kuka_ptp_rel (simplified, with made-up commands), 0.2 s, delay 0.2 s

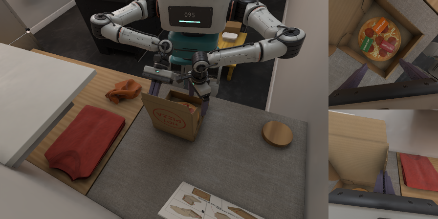R joints 100 24 -105 116 40 -89 106, 560 -84 167, 81 -11 -58, -13 -99 0, 3. L joints 95 31 -99 105 93 -83 21, 423 99 67, -1 -1 -100, -80 -61 1, 119. Torso joints 336. Base. Camera 955 174 770, -53 -26 -81, -29 95 -11

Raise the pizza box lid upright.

R: PTP_REL {A1 -0.47, A2 0.03, A3 -0.55, A4 -1.15, A5 -1.90, A6 0.98, A7 -0.27}
R: GRIP(0.1)
L: GRIP(120.3)
